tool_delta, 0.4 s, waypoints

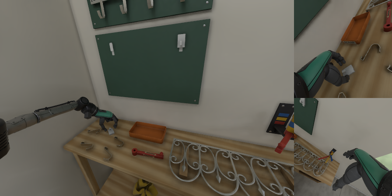R 441 -95 96, 0 100 0, 35 0 94, 96, tips 15 -12 123, 21 106 124, 4 106 125, -13 107 122, -28 104 102. L -257 432 546, 2 100 0, -86 2 -51, 40, tips 15 -19 124, 24 -75 125, 6 -74 125, -10 -40 66, -22 -39 60. Base. Head 21 14. Camera 468, -3 41 91, 100 7 0

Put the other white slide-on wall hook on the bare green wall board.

R500500500 L500500524500500500501t500500500i501500500m500500500r500500500l500500500 B500500500 E500500
